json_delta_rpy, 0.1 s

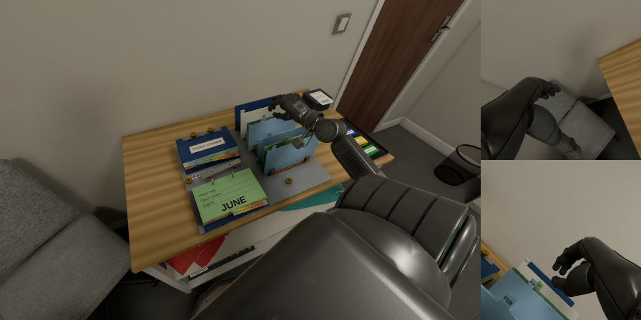R 439 -509 235, 75 -9 -66, 66 10 74, 7, tips 15 36 125, 24 58 126, 6 58 126, -10 40 66, -22 39 59. L 524 172 441, 0 0 -100, -100 0 0, 96, tips 15 12 123, 21 -106 124, 4 -106 125, -13 -107 122, -28 -104 102. Base. Head -38 50. Camera 52 -49 662, 50 -40 -77, -62 -79 0

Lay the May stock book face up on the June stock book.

{"right": {"position": {"x": -12.1, "y": -6.3, "z": -4.6}, "rotation": {"roll": 0.5, "pitch": 3.8, "yaw": -1.4}}}
